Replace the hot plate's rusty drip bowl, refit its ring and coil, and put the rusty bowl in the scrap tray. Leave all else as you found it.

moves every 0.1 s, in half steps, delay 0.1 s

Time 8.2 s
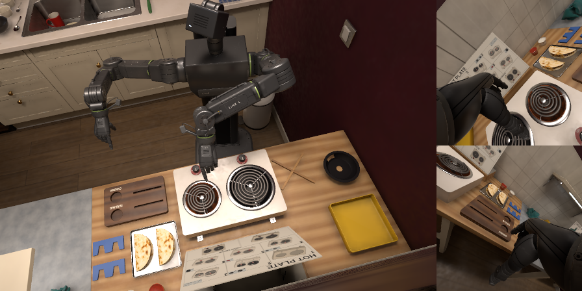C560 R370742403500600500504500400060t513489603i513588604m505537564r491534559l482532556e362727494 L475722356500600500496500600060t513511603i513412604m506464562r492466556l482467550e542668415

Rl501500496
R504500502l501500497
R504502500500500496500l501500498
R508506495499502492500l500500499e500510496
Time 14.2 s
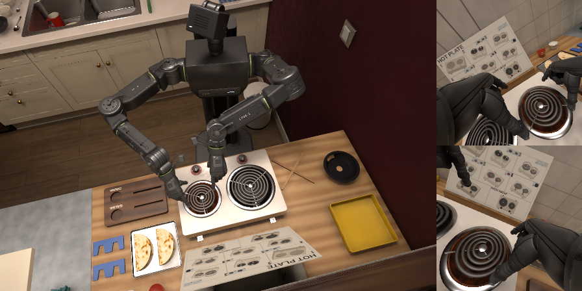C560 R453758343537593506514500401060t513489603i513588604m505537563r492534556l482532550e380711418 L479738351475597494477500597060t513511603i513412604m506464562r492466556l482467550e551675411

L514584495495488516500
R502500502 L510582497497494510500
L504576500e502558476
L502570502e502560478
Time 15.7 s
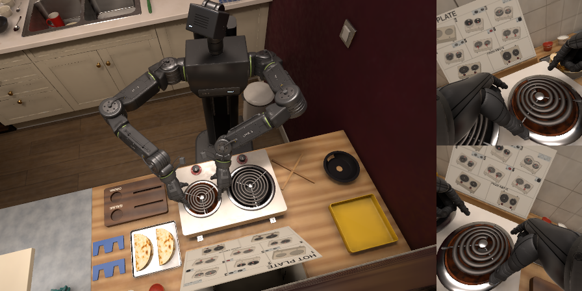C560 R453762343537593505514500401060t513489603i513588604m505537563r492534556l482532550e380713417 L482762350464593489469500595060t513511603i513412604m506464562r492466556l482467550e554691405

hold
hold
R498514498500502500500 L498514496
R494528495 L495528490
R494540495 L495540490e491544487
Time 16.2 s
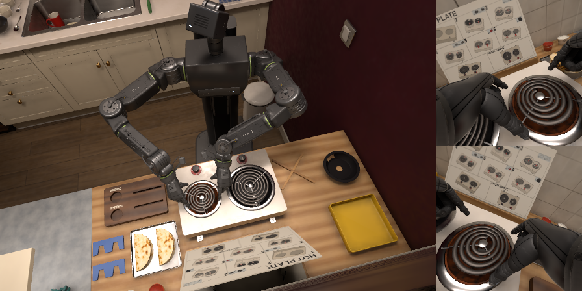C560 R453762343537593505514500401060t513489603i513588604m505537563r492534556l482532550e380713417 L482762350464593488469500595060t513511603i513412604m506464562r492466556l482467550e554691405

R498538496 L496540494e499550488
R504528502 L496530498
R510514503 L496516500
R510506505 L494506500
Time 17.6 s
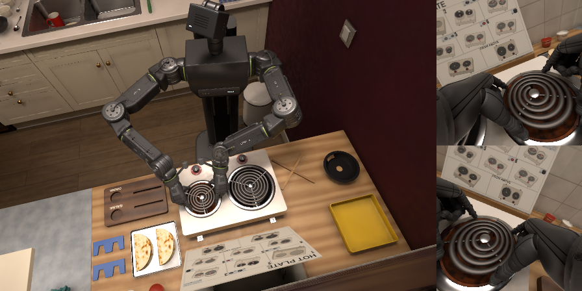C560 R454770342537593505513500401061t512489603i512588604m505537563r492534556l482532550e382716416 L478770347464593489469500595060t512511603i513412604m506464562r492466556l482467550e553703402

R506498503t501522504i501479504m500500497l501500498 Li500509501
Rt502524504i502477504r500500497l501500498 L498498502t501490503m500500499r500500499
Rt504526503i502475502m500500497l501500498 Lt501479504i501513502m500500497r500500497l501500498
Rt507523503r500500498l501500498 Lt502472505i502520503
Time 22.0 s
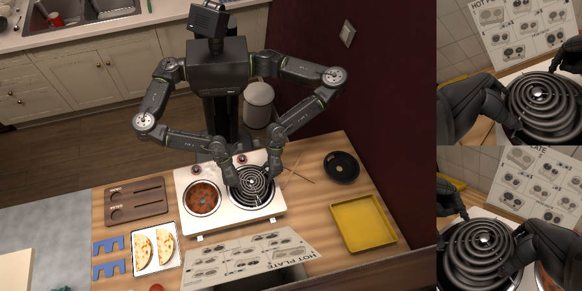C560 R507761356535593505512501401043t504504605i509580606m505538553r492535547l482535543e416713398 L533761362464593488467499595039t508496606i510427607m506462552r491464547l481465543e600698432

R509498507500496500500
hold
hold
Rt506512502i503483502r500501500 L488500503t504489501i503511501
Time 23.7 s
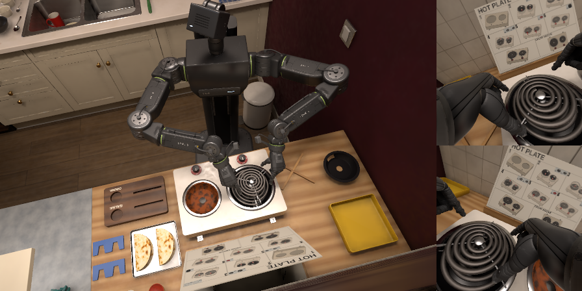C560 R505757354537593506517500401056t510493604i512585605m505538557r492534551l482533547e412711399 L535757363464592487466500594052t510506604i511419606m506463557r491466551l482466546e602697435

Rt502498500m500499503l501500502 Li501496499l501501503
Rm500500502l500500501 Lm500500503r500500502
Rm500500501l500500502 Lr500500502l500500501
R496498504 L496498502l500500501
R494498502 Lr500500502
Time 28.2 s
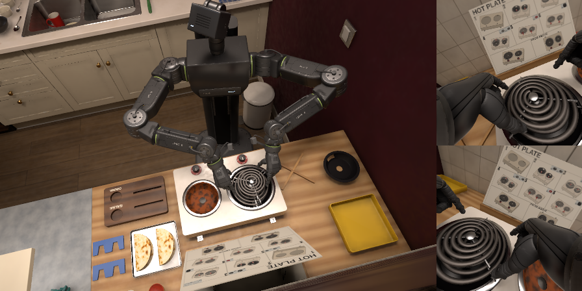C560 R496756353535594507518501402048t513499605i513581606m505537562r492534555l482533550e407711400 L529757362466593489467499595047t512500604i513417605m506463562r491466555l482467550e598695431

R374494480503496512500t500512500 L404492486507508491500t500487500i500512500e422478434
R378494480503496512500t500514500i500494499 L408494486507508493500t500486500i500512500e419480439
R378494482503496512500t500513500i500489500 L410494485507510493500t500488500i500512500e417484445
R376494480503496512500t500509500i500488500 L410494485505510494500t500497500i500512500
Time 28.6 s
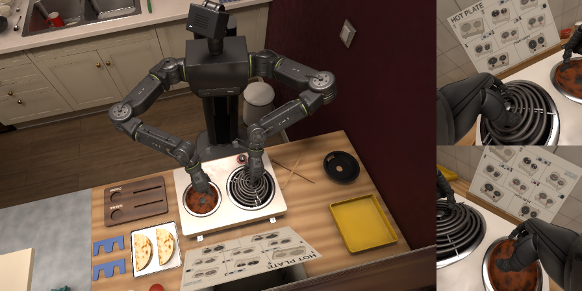C560 R477756350529595509520503402030t513512605i513572605m505537562r492534555l482533550e394709407 L515756359470595495471496596027t512486604i513431605m506463562r491466555l482467550e585691419

R376496480503496512500t500502500i500489500e445496543 L408494486505510492500t500499500i500505500
R378496480503496512500t500502500i500494500e455494538 L410496485505508492500t500498500i500504500
R390504483503496510500t500502499i500496499 L417504487505508494500t500495499i500505499m500500499
R406516486503496508500t500511498i501490498m500500499r500500499l500500499 L429516490505506494500t500499500i500502500m499500500
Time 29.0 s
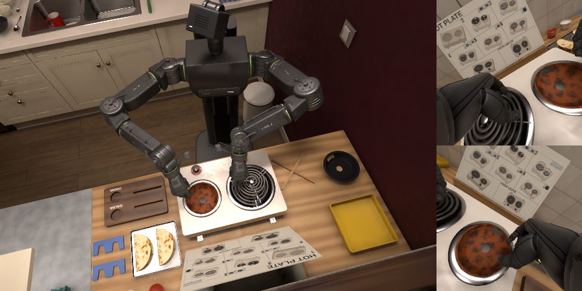C560 R452755346522597512523507403016t513520605i513559606m505537562r492534555l482533550e383708415 L497755356476597501477493597016t512481604i513441605m506463562r491466555l482467550e570689411

R437534491500498506500t500502499i500496499m500500501r500500501l501500500 L453532494t500496499i500504499
R466546497t501508498i501491498m500500499r500500499l500500499 L474546496502502498500t501489497i501511497m500500498r500500498l500500498
R488554501500500504500t500495501i499505501m500500501r500500501l500500501 L492554499t500498500i500503500m501500500r500501500l501500500e481528486
R500552502i499505501 L498554502t500503501i499496501m500500501
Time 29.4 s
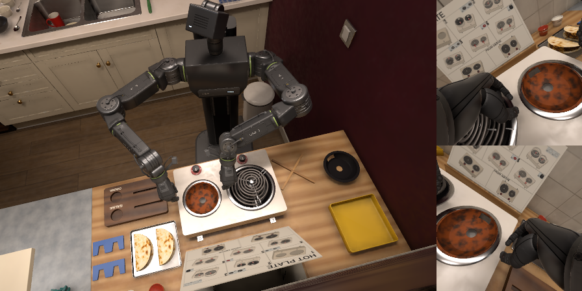C560 R441761344519597513524508403005t513527603i514551604m505536562r492534555l482533549e379710419 L489761354478598504479491597004t513473603i513449604m505463561r491466554l482467549e560692406

R502536502 L502538504r500500501
R502518502 Lt500504501
hold
hold
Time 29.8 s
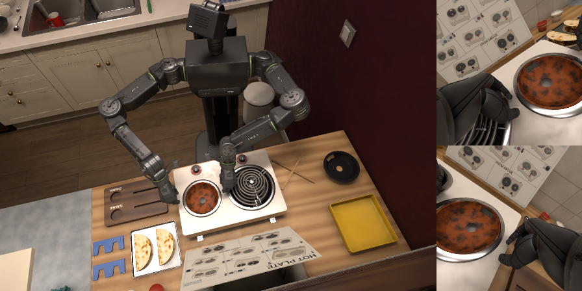C560 R441767344518597513524509403013t513521604i513557605m505537563r492534556l482533550e379713418 L488767354478597504479491597012t513478604i512443605m505463563r491466555l483467550e559695405

L502498502
hold
hold
R502498502
R504498502 L504500502
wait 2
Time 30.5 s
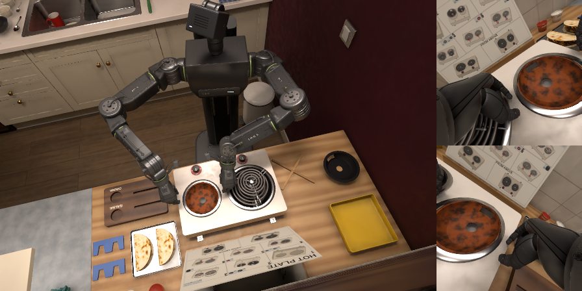C560 R441767344518597513524509403013t513521604i513557605m505537563r492534556l482533550e380713418 L488767354478597504479491597013t512479604i512443605m505463563r491466555l483467550e559695405

hold
L502498502
hold
R502502504 L502502502
R502510506 L500512502
R504516506 L500518504
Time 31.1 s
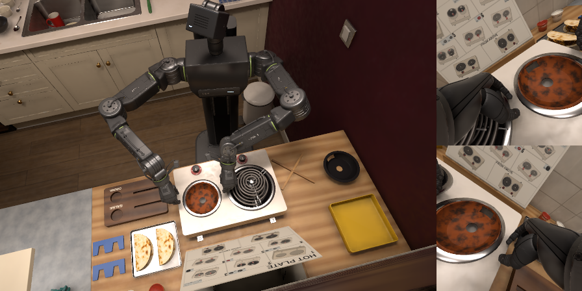C560 R441768344518597513524509403013t513521604i513557605m505537563r492534556l482533550e380713418 L489768354478597504479491597013t512479604i512443605m505463563r491466555l483467550e559695405

R506514505 L498516502
R508508505 L496508502
R510502505 L494502500
R512500505 L492500501
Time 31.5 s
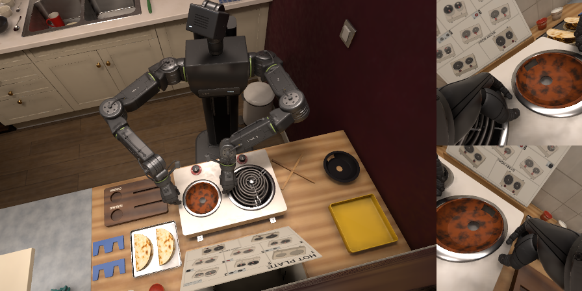C560 R442770344518597513524509403013t513521604i513557605m505537563r492534556l482533550e380714418 L488770354478597504479491597013t512479604i512443605m505463563r491466555l483467550e558697404

R512500505 L490500501
R510498505 L492500501
R506498503
hold
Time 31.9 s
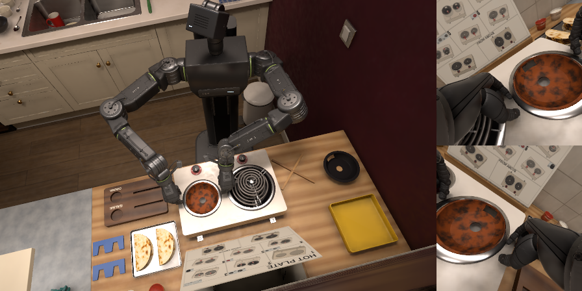C560 R444770345518597513523509403013t513521604i512558605m505537563r492534556l482533550e380714417 L487770354478598504479491597013t512479604i512443605m505463563r491466555l483467550e557698404

L500498502498502502500
Li501500500
Ri501500500
hold
L498498502500500500500
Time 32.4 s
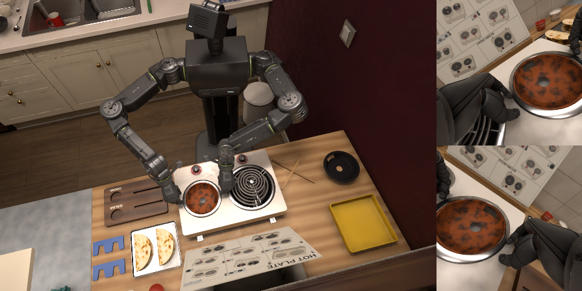C560 R444770345518598513523509403014t513521604i512558605m505537563r492534556l482533550e380714417 L487770354478597503480492598013t512479604i512442605m505463563r491466555l483467550e557698404

R506498503
R506496503 L498496502
R506492503i501499501 L498492502
R506482503 L498482502
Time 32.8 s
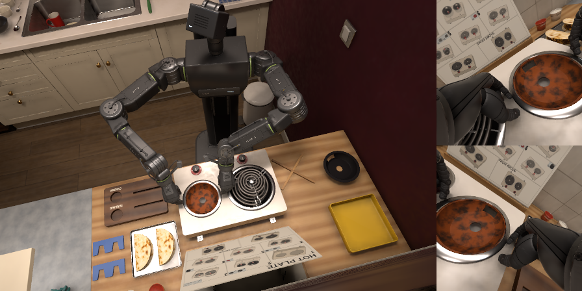C560 R444770345518598513523509403014t513521604i512558605m505537563r492534556l482533550e380714417 L487770354478598504479492597013t512479604i512442605m505463563r491466555l483467550e557698404

R506470503 L500470502
R506452503 L500452502e505474508
R506436503i502498499 L498436504e503464510
R514426505 L508426505e511458515
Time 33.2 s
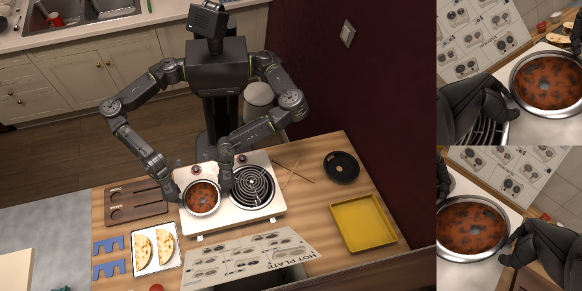C560 R444765345518598513523509403014t513521604i512558606m505536562r492534556l482533550e380713418 L487765354478598503479492597014t512479604i512442605m505463563r491466555l483467550e557695404

R531424509e511468491 L525424510i502501501
R560440517e524470480 L551440516
R590462525e538474469 L582462521i502502500
R613484529e547484462 L605486527
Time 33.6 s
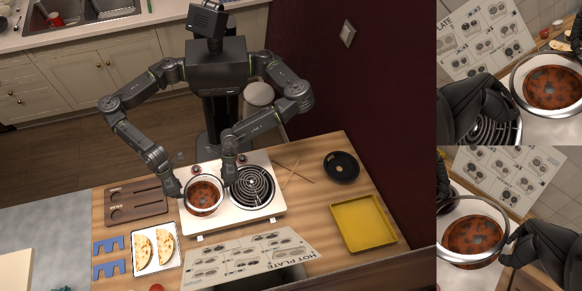C560 R449754346518598513523509403014t513521604i513557605m505537563r492534556l482533550e381708417 L492754355478598503479492597014t512479604i512441606m505463563r491466555l483467550e562688408

R623494532e558488455 L615496529
R625498532e568488452 L617500530
R623498532 L615498531i501502500
R623500534 L615500533
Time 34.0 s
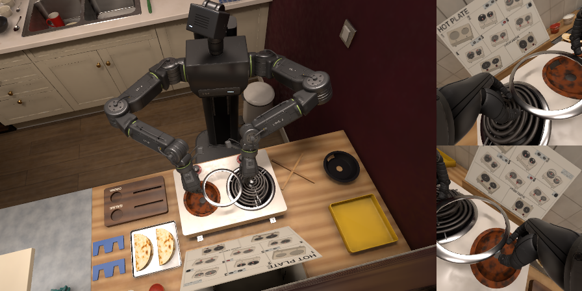C560 R469753350517598513523509403014t513521604i513557605m505537563r492534556l482533550e390705410 L512753360478597503479492597013t512479604i513442606m505463563r491466555l483467550e578687416

R623498534 L615500533
R621500532 L613502531e581522576
R613504529 L605506529e570522574
R588514525 L580514523
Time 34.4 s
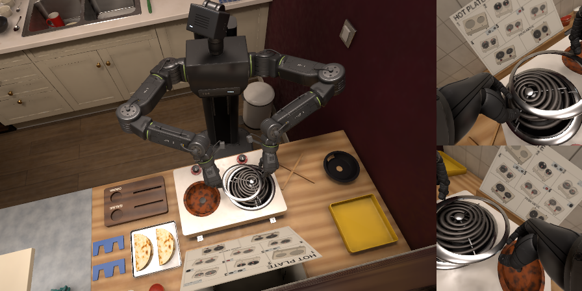C560 R489753355517598513523509403014t513521604i513557605m505537563r492534556l482533550e403704403 L532753365478597503479492597013t512479604i512443606m505463563r491466555l483467550e595691429

R554526518 L547524514i502501499
R525530510 L517530507
R506528505 L500526502
R502520504 L494518502
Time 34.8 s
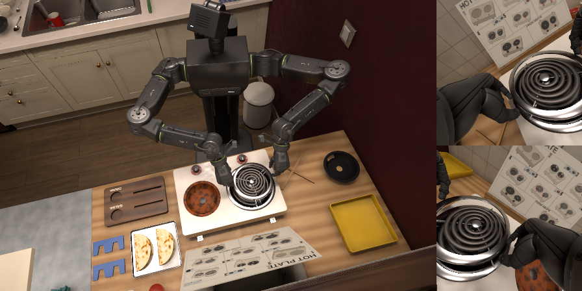C560 R498757357517598513523509403014t513521604i513558605m505537563r492534556l482533550e412705399 L541758367478597504479492597013t512479604i513443605m505463563r491466555l483467550e602695436

R502514504 L494512502
R504508504 L496508502
Ri502499501 L496504502
Li501500501
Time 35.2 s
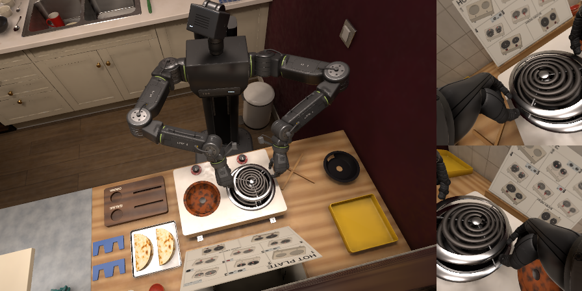C560 R498760357518598513523509403014t513521604i513558605m505537563r492534556l482533550e413707399 L541760367478597504479492597013t512479604i513443605m505463563r491466555l483467550e602696436

hold
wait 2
R500500504 L498500502
R496500502i501500499 L500500502
R492500503 L504500504
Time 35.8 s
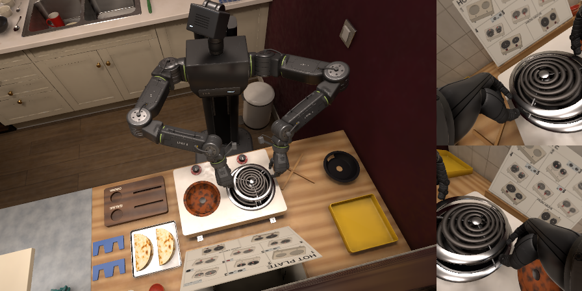C560 R498760357518598513523509403013t513521604i513557606m505536563r492534556l482533550e413707399 L541760367478597503479492597013t512479604i513443605m505463563r491466555l483467550e602696436

R490498501e492496503 L506498505
R490494501e494492502 L510494505i500499500
R490488501i499501500 L510488505
R492480501 L510480505i499500500
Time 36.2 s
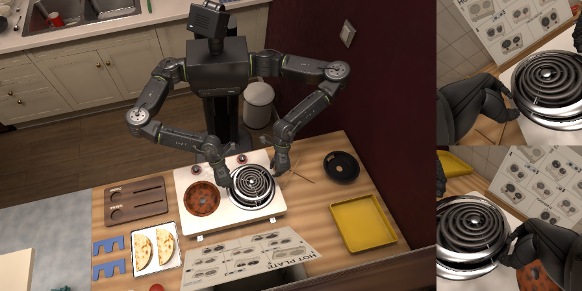C560 R497760357518597513524509403013t513521604i514557605m505537563r492534556l482533550e411707399 L542760367478597503480492598013t512479604i514443606m505463563r491466555l483467550e603696437

R488470499 L502470504
R467460495 L476462496500506498500
R439452487 L445460485502512496500e462464459
R406456480 L409470471503518492500
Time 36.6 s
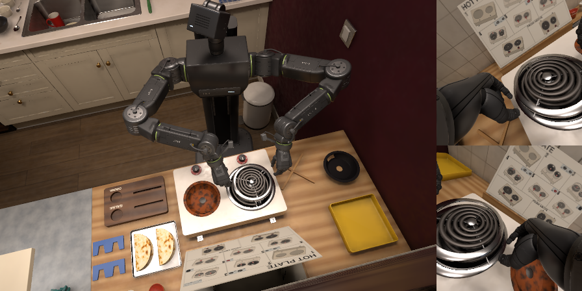C560 R495756357518597513524509403014t513521604i513558605m505537563r492534556l482533550e409704400 L543756367478597504480492598013t512479604i513442606m505463563r491466555l483467550e603695439

R383468474 L385482463503522490500
R371478473e419498543 L372494460503524490500
R369480471 L370498461501524492500e394480412
R371478471 L370498463501524492500
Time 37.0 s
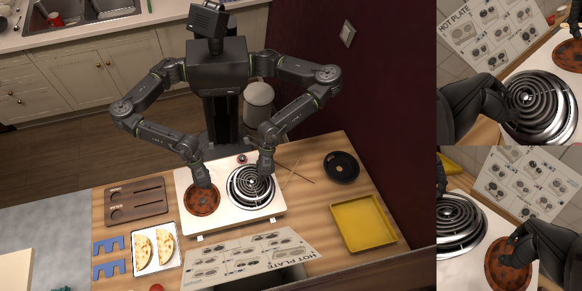C560 R474749352518597513524509403014t513521604i513558605m505537563r492534556l482533550e396703406 L523752361485598509493490599013t512479604i513442606m505463563r491466555l483467550e591689425

R371480473 L370498463501526492500
R371480473 L370498463501526492500
R369480471 L370498461499526492500e381508442
R371480471 L372498460499524490500e375510450
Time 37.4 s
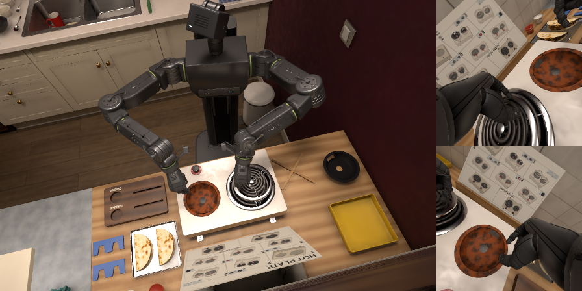C560 R451746346518597513524509403014t513521604i513558605m505537563r492534556l482533550e384704415 L501752354492599512508488599013t512479604i513442606m505463563r491466555l483467550e572687412

R371480471 L372498460499524490500e372518458
R371480473 L374500462499524490500e371530465
R379480474 L383508464497524492500e377538474
R416486483 L401524470498520494500e392546481
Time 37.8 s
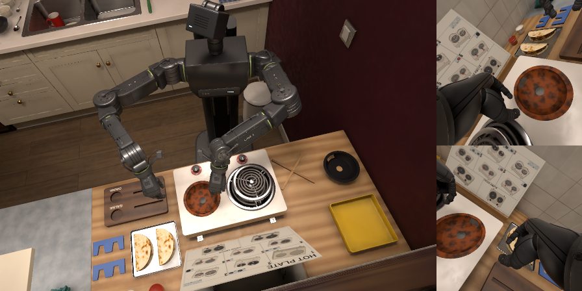C560 R429743341519597513524509403014t513521604i513558605m505537563r492534556l482533550e377705422 L479752347500599514522486597013t512479604i513442606m505463563r491466555l483467550e550690404

L426546478498514496500e416560485
L459564487498508498500e449566486
R504496502 L485572493e477570488
L500552498
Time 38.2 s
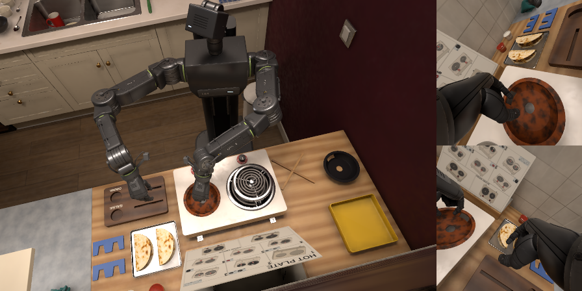C560 R420742339518597513524509403014t513521604i513558605m505537563r492534556l482533550e375706424 L466760343504599514529486595013t512479604i513442606m505463563r491466555l483467550e534699402

L502528502
hold
hold
hold
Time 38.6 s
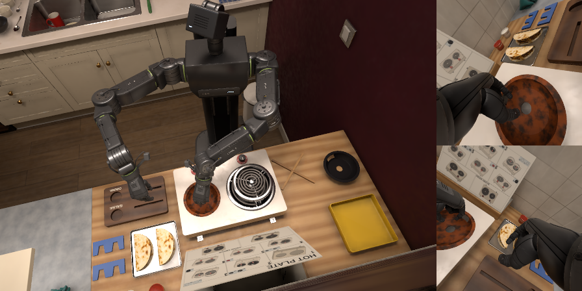C560 R420741339518597513524509403014t513521604i513558605m505537563r492534556l482533550e375706424 L466766343504599513529486595013t512479604i513442606m505463563r491466555l483467550e534704401

hold
hold
L504498504
hold
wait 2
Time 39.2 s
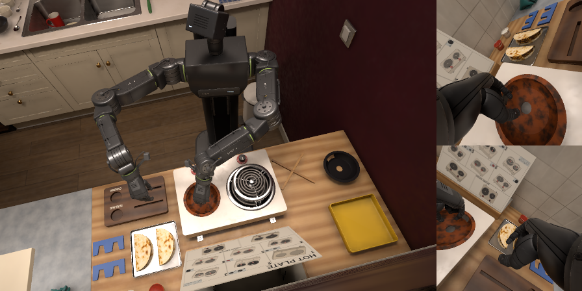C560 R421741339518597513524509403014t513521604i513558605m505537563r492534556l482533550e375706424 L466766343504599513529487595013t512479605i513442606m505463563r491466555l483467550e534704401

Li500499500
Lt513495500i500494500m500501504r500500501
Lt533480494i501468497m499492525r500502512l500501503
Lt542464481i506449485m498457542r498480539l497494524
Lt531452468i508449477m498419526r493438541l490467537
Lt504450462i507471483m500420500r494412512l482436521
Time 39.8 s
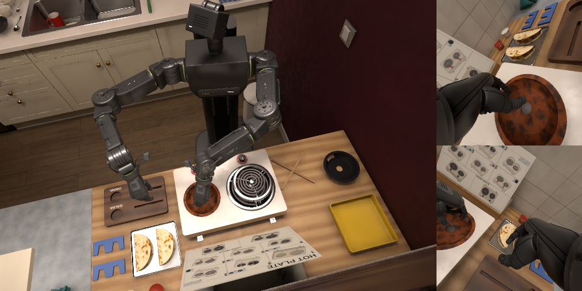C560 R421741339518597513524509403014t513521604i513558605m505537563r492534556l482533550e375706424 L466766343504599513529486595014t535469603i513424606m504462578r492468563l483468552e534704401

Lt492466473i504488491l485437499
Lt490484487i502495495r500475488l494467492
Lt494498500i498505505m500498499r501497497l499490494
Lt497511508i493529519m499535516r501520512l501505503
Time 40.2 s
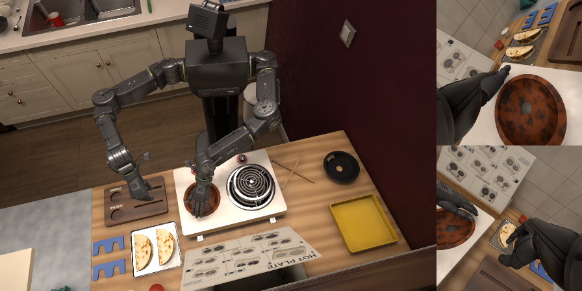C560 R421741339518597513524509403014t513521604i513558605m505537563r492534556l482533550e375706424 L466766343504599513529486595022t551415563i521383585m504376590r485383586l466403578e534704401

Lt491523511i492559523m500575503r503560508l506531509
Lt482534507i496565514m502580472r505578479l513559493
Lt475537498i500549502m502551461r505559460l513555473
Lt480527496r503524462l505533466
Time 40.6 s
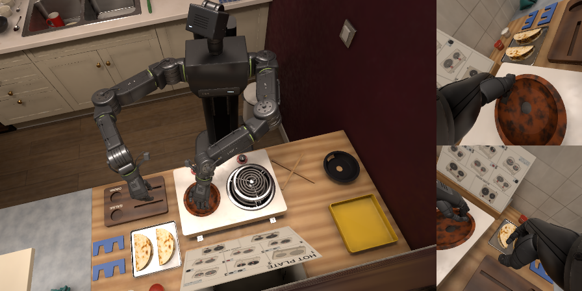C560 R421741339518597513524509403014t513521604i513558605m505537563r492534556l482533550e375706424 L466766343504599513529486595000t539434574i513434608m503447594r489442596l476435586e534704401

Lt488515496i500509498l504509479
Lm500501495r500501494l503501493
L502502502t497502497i500503499m500500495r500500496l501500496
L502522504t498502498
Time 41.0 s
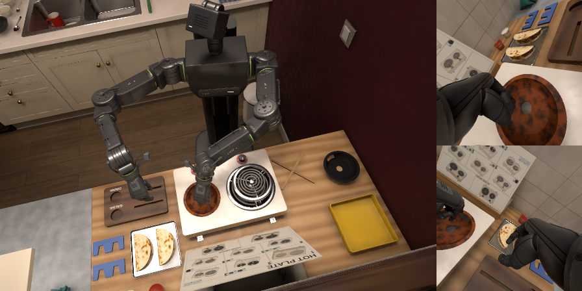C560 R421741339518597513524509403014t513521604i513558605m505537563r492534556l482533550e375706424 L466766343504599513529486595000t520461570i514457606m505463567r492466559l480468554e534704401

L505544508
L505558510
L505560510
L503548510
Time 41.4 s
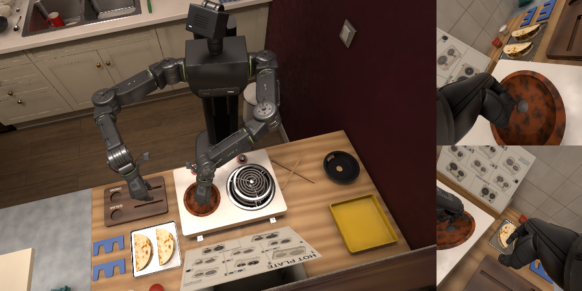C560 R420741339518597513524509403014t513521604i513558605m505537563r492534556l482533550e375706424 L467772343504599513529486595000t518463568i514459605m505463562r492466555l481468551e534707400

L503538512
L503526512
L505520512
L507512513
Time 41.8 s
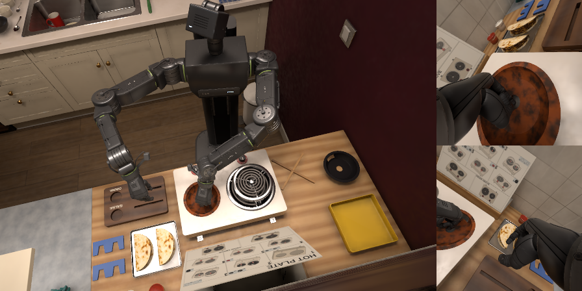C560 R421741339518597513524509403014t513521604i513558605m505537563r492534556l482533550e375706424 L467779344504599513529486595000t518463568i514459605m505463562r492466555l481468551e534711400

L507504515
L507498515
L505496516
L505494516i500501500
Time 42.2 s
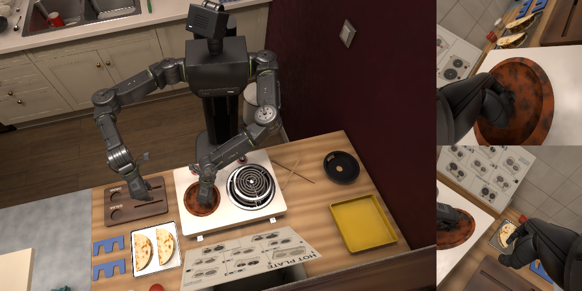C560 R421741339518597513524509403014t513521604i513558605m505537563r492534556l482533550e375706424 L468781347504599513529487595000t518463568i514459605m505463562r492466555l481468551e536712400

L505494516e506488501
R502498504 L505490516i500503499
L505490516i501505499
L505488516
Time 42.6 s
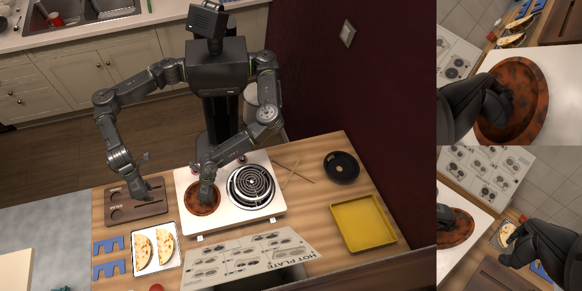C560 R420741339518597513524509403014t513521604i513558605m505537563r492534556l482533550e375705424 L468780348504599513529487595000t518463568i514456606m505463562r492466555l481468551e537710400

L507488515i501506498
L507488515
L505490514i500504499
L505492514i500501500
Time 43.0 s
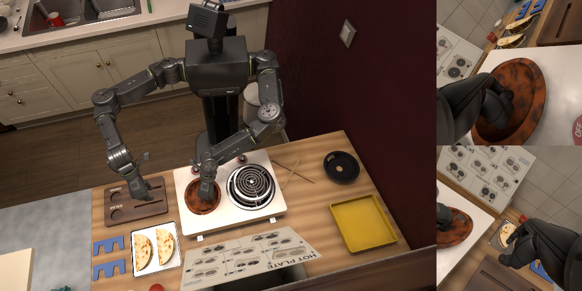C560 R421741339518597513524509403014t513521604i513558605m505537563r492534556l482533550e375705424 L469778351504599513529487595000t518463568i515460604m505463562r492466555l481468551e539708400

L505494514i500501500
L505494512i500501500
L505494508
L502490500i500501500
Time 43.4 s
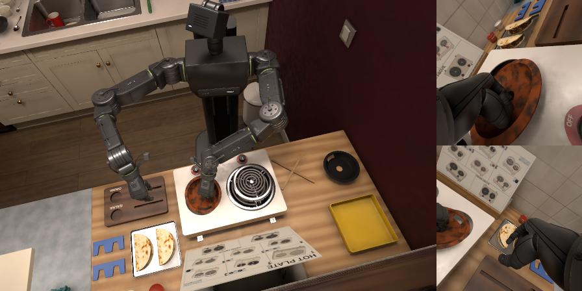C560 R420741339518597513524509403014t513521604i513558605m505537563r492534556l482533550e375705424 L469778352504599513529487595000t518463568i515460604m505463562r492466555l481468551e540707400

L500484494i500499500
L497474488
L497462490
L500448498
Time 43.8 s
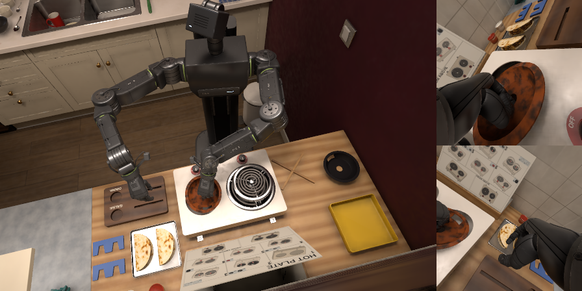C560 R421741339518597513524509403014t513521604i513558605m505537563r492534556l482533550e375705424 L469775351504599513529487595000t518463568i515462604m505463562r492466555l481468551e540706400

L505436510i500499501
L510430523e517452509
L513430537498500500500e523450510
L519444555492500503500i499498501e539452513
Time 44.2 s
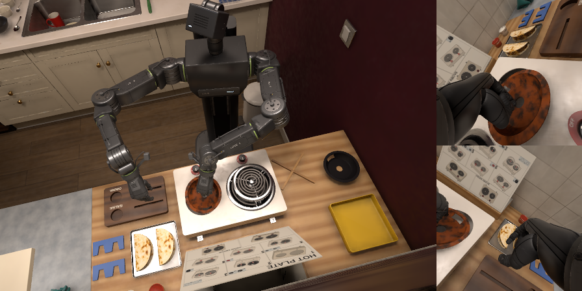C560 R421741339518597513524509403014t513521604i513558605m505537563r492534556l482533550e375705424 L469766352504599513529487595000t518463568i515462604m505463562r492466555l481468551e542701401

L524462566488500503500e547462514
L520482552490500505500e537474511
L513492531494500502500e516488505
hold
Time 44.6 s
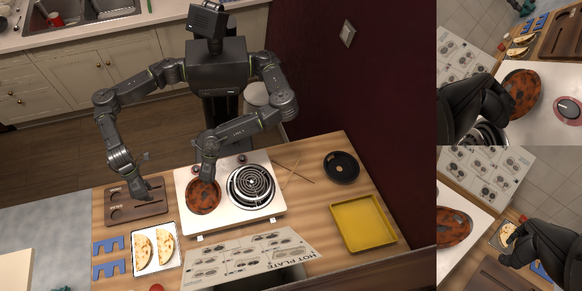C560 R421741339518597513524509403014t513521604i513558605m505537563r492534556l482533550e375706424 L472758361502600507529493595000t518463568i515460604m505463562r492466555l481468551e549693403

L500500504
hold
hold
hold
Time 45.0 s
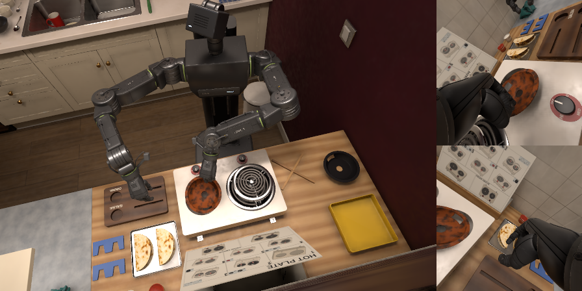C560 R421741339518597513524509403014t513521604i513558605m505537563r492534556l482533550e375705424 L473758362502600506530494595000t518463568i515461604m505463562r492466555l481468551e549692404

Lt500499502i500497501
Lt499500512i498485503
Lt497514531i498469504
Lt495538534i498460500l501500500
Lt496544523i500463497
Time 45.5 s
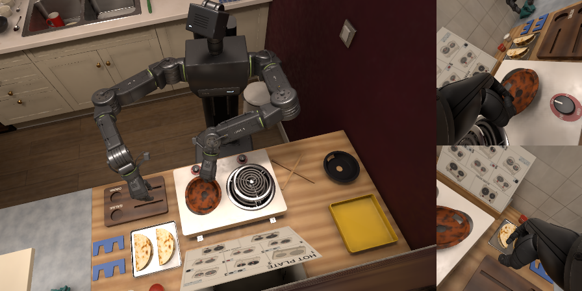C560 R421741339518597513524509403014t513521604i513558605m505537563r492534556l482533550e375705424 L473758362502600506529493595000t517464581i513449607m505463562r492466555l481468551e550692404

Li500476495
Lt499517499
hold
Lt500504499
hold
Lt500501500
